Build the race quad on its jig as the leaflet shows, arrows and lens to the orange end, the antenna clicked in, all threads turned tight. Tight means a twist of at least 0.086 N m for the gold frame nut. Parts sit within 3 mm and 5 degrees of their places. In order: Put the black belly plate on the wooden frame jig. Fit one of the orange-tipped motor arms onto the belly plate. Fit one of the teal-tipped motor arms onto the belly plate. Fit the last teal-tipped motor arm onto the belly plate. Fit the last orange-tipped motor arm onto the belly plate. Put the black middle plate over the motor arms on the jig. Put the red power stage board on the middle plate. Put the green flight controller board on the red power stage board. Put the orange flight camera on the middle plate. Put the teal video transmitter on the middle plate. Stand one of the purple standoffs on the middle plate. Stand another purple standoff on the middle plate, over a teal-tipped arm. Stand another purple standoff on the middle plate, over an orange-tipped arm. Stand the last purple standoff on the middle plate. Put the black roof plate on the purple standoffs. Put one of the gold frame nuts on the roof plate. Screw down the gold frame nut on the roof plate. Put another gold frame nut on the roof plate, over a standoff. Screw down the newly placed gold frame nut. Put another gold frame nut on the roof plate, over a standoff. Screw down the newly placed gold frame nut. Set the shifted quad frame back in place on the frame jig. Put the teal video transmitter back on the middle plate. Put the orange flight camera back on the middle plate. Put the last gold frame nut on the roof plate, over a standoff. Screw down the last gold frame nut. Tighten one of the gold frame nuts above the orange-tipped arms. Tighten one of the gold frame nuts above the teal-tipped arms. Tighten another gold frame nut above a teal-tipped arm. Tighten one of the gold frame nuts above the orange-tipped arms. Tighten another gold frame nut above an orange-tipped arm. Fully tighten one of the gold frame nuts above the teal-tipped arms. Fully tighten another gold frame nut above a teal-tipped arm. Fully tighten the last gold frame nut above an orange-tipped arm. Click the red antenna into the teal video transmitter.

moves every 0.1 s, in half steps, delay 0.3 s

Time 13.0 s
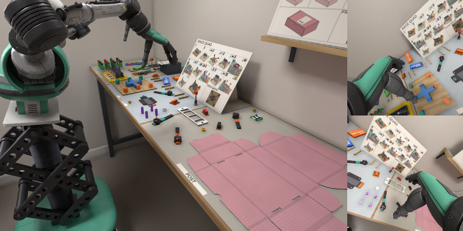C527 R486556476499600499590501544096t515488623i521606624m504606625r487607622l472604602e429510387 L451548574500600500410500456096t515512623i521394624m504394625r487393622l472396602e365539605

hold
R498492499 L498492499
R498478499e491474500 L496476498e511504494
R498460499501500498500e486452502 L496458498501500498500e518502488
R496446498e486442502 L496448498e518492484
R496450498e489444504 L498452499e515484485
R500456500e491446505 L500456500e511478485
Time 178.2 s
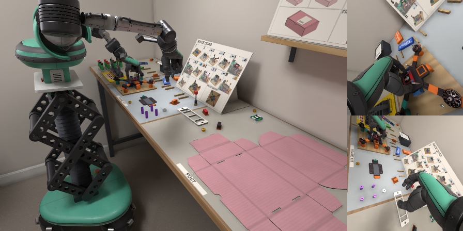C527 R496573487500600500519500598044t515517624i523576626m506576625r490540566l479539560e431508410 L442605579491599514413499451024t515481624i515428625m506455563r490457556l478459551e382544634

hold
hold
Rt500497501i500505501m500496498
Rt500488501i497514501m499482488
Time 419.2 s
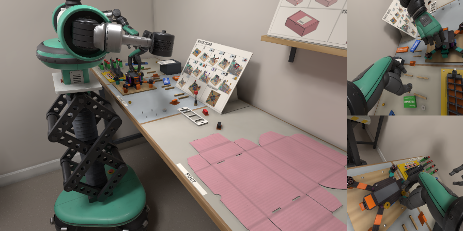C527 R443596589501600500408500539022t515528624i524565625m507565625r490540566l479539560e490542500 L433574642500600500407500538021t515478625i515428625m506457574r490460566l478461560e331528632

R499500502498416499500e447476569
R500500500499442497500
R501498498499470497500
hold
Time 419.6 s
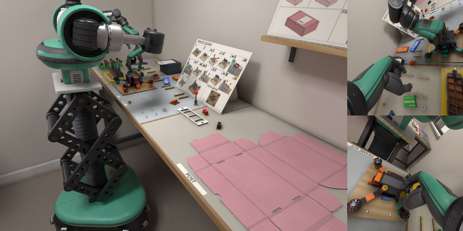C527 R443596589499600500407499463022t515528624i524565625m507565625r490540566l479539560e479543518 L433574642500600500407500538021t515478625i515428625m506457574r490460566l478461560e331528632

hold
hold
R499502502t500504500i500496500m500496500
R499504502t500505500i500495500m500495500
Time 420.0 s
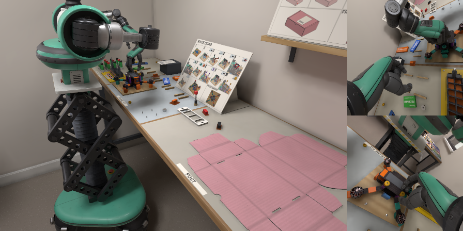C527 R443596589500600500416499446022t515528624i524565625m507565625r490540566l479539560e474540525 L433574642500600500407500538021t515478625i515428625m506457574r490460566l478461560e331529632

Ri500495500m500495500
Rt500499500i500495500m500495500
Rt500502499i500499499m500499499
R500500500500504500500t500507498i499498499m500499499r500500498l500500498
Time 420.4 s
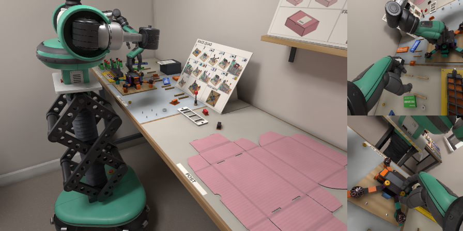C527 R443596589500600500416500446015t515531624i524562625m507561625r490540566l479539560e473540525 L433574642500600500407500538021t515478625i515428625m506457574r490460566l478461560e331529632

R500500500500522500500t501513497i499496499m499496498r500500497l501500497
R501498498500546500500i499495499r500500497e534502461
R501498498503576499500r500500497l501501497
R499500497503600499500t502510497i499495498m500497499r500500497e563506416
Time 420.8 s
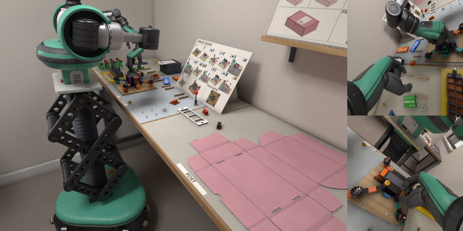C527 R443597589500600500414500449010t515533624i523559625m507558624r490540565l479539559e474540525 L433574642500600500407500538021t515478625i515428625m506457574r490460566l478461560e331529632

R500500496502610501500r500500497l500500498
R501500498501612503500r500500497l500500498e550488414
R501498498501604503500l500500498
R499498497502596501500r500501497l500501498
